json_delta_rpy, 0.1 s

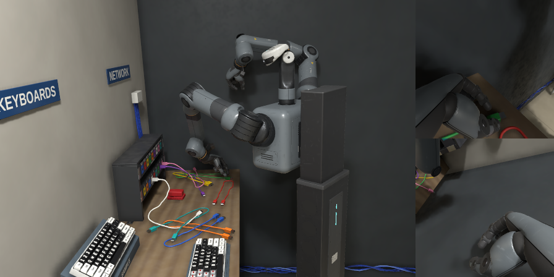R 432 -164 460, 9 -66 -74, 97 23 -9, 9, tips 25 28 124, 25 64 124, 6 44 75, -13 40 67. L 450 -51 30, -51 -17 -84, -38 92 5, 9, tips 25 -28 124, 25 -64 125, 6 -43 75, -13 -40 67. Base. Camera -759 1256 674, 69 -68 -25, -71 -70 -5

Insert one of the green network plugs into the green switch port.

{"left": {"position": {"x": 0.1, "y": 0.5, "z": -5.8}}}
